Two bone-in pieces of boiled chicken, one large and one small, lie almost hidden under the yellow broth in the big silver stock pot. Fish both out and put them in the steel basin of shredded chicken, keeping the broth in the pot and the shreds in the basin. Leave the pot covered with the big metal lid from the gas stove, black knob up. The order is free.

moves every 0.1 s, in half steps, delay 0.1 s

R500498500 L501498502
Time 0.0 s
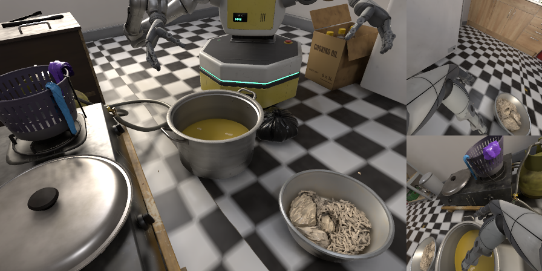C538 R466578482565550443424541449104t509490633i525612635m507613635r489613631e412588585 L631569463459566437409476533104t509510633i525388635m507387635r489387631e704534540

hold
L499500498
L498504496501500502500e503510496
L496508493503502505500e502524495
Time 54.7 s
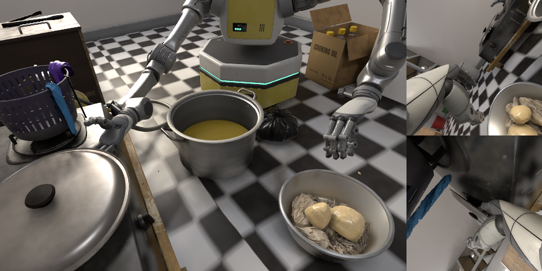C538 R419593388477431432477572435078t515532635i527620629m507632636r484617632e453596522 L585610377490585448581537546066t512490634i525408636m506408635r488408631e639525476

Ri499489503r508493501
Ri499489503m500497500r507500498
R499496498504500498500m500496500r507505496
R498494492509500495500m500495500r503507497
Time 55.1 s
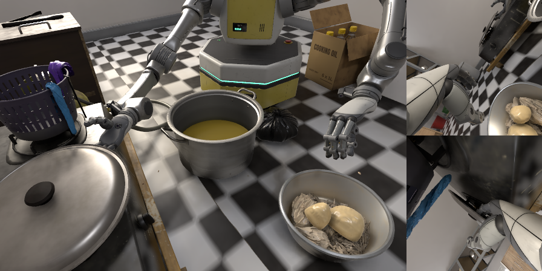C538 R419593388477431432477572435069t516533634i525607633m507628636r490608633e453596522 L585610377490585448581537546066t512490634i525408636m506408635r488408631e639525476

R495492487515500494500m500495500r499504499
R494492481521500493500m500495500r496501501
R492490477526500493500m500494500
R495488478525500491500m500494500
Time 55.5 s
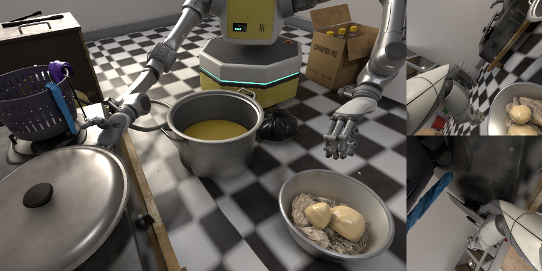C538 R417593385474439425481580443063t516533634i525603635m507621636r490614631e453594520 L585610377490585448581537546066t512490634i525408636m506408635r488408631e639525476

R495492482521500493500m500495500
R498494488515500494500t500501500m500495500
R499496494510502497500
hold
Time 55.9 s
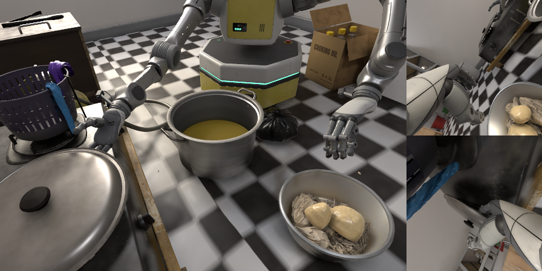C538 R416592380472453416485588455059t516533634i525603635m507614636r489614631e458590515 L585610377490585448581537546066t512490634i525408636m506408635r488408631e639525476

R501496502
hold
Ri500496501
Ri500486501m500486501r500491501
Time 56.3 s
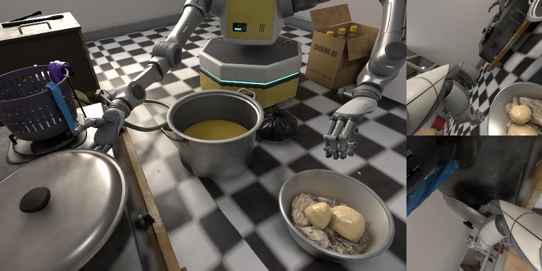C538 R416592380471455416485589457058t516533634i525603635m507612636r489614631e459589515 L585610377490585448581537546066t512490634i525408636m506408635r488408631e639525476

Rr500486503
Rm500486500r500487502
Rm500486499r500491500
Rm500488499
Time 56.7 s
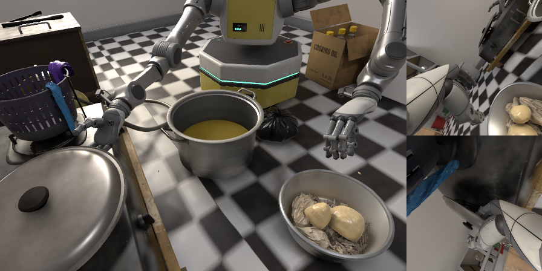C538 R416592380471455416485589457045t516533634i525592636m507598637r489601634e459589515 L585610377490585448581537546066t512490634i525408636m506408635r488408631e639525476

Rt500499500r500496499
Rt500498501i500496500m500492499r500495499
Ri500494500m499491498
Ri500494499m499491497r500497499
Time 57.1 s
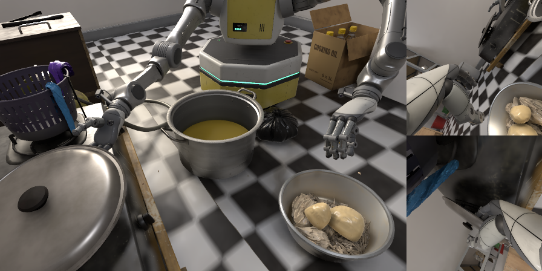C538 R416592380471455416485589457039t516533634i525589636m507587636r489594632e459589515 L585610377490585448581537546066t512490634i525408636m506408635r488408631e639525476

Ri500496500
Ri500498500m500498499
Rm501503501
Rt500503500i500496500m501507503
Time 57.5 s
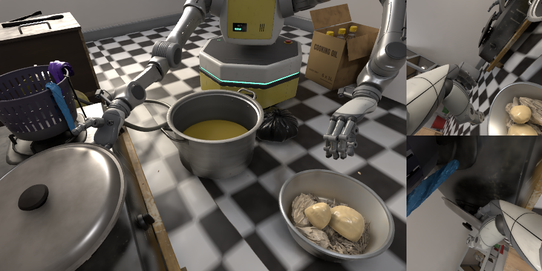C538 R416592380471455416485589457034t515532635i525583636m506581634r489591632e459589515 L585610377490585448581537546066t512490634i525408636m506408635r488408631e639525476

Rt504521495i500494499m502509502
Rt506530489i500493499m501504501
Rt506530486m500499500
Rt506527481m499497499
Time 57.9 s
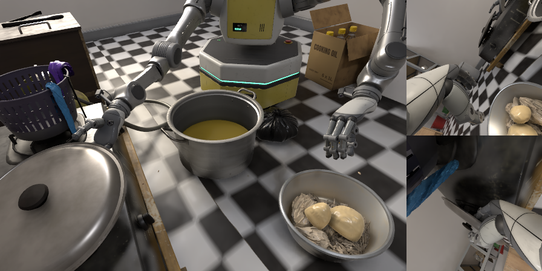C538 R416593380471455416485589457018t519550630i525581635m508589636r489591632e459589515 L585610377490585448581537546066t512490634i525408636m506408635r488408631e639525476

Rt506524479
Rt506522477
Rt505519475i499492499m500499500
Rt505518475m499496500
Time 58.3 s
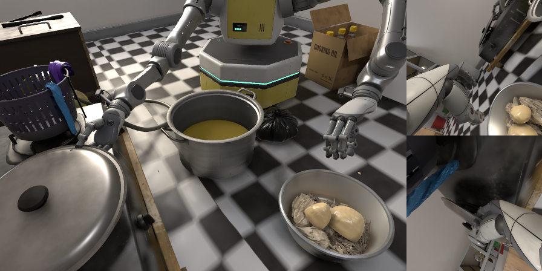C538 R416593380471455415485589458000t524575614i526587636m507588635r489591632e459589515 L585610377490585448581537546066t512490634i525408636m506408635r488408631e639525476

Rt505517475m499492500
Rt505517477m499490500
Ri499487499
hold
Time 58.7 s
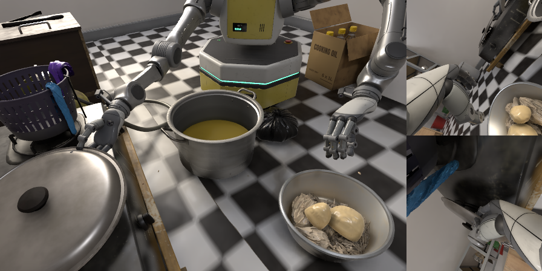C538 R416593379471456415485590458000t525577611i526589635m507590636r489591632e459589514 L585610377490585448581537546066t512490634i525408636m506408635r488408631e639525476

hold
hold
R505482509489500501500
R506470515482500505500
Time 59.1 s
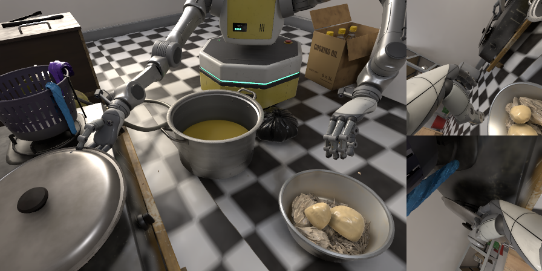C538 R416593379471456415485590459000t525577611i526590635m507590636r489591632e459588514 L585610377490585448581537546066t512490634i525408636m506408635r488408631e639525476

R508462518477500508500
R509460520475500509500
R511464519478500505500
R510472518482500505500
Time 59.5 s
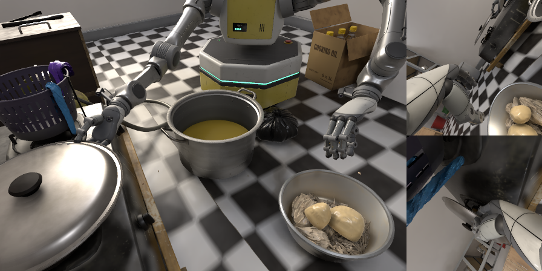C538 R416587381473445421482584448000t525578611i526590635m506590636r489591632e457591516 L585610377490585448581537546066t512490634i525408636m506408635r488408631e639525476

hold
R505488509
hold
hold
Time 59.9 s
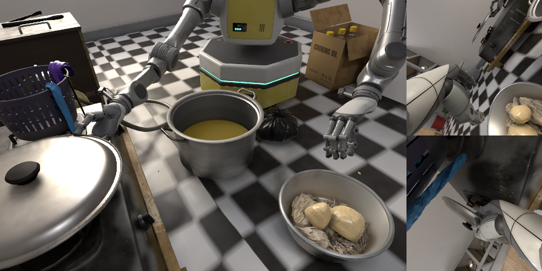C538 R417584383474440424480580444000t525577611i526590635m506591636r489591632e456593518 L585610377490585448581537546066t512490634i525408636m506408635r488408631e639525476

hold
hold
R514492522494494501500
R526490543494488501500
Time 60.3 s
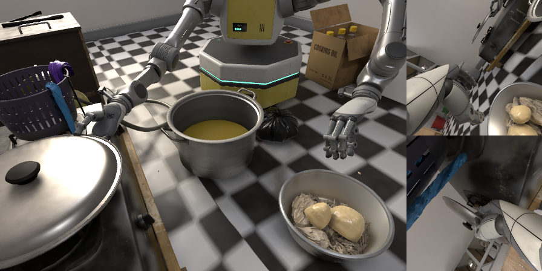C538 R417584383474440424480580443000t525577611i526590635m506590636r489591632e456593518 L585610377490585448581537546066t512490634i525408636m506408635r488408631e639525476

R537488567496482502500e514602559
R545482582497478504500e512602568
R550480591497476504500e495586578
R553478592496474505500
